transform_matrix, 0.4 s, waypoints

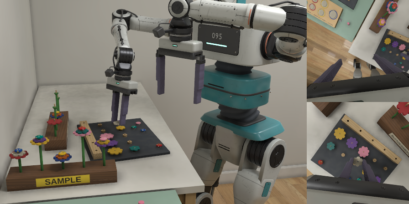R 437 -232 82, 15 2 -99, 16 -99 0, 36. L 460 138 281, 0 0 -100, 17 -99 0, 128. Camera 1198 937 602, -60 -74 -30, -78 62 1
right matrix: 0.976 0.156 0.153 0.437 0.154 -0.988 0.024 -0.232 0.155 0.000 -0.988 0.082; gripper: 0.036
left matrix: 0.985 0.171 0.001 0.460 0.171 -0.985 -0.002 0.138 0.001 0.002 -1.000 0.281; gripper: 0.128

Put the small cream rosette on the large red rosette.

right matrix: 0.985 0.066 0.159 0.566 0.065 -0.998 0.012 -0.278 0.160 -0.002 -0.987 0.175; gripper: 0.026
left matrix: 0.985 0.172 0.001 0.460 0.172 -0.985 -0.002 0.138 0.001 0.002 -1.000 0.281
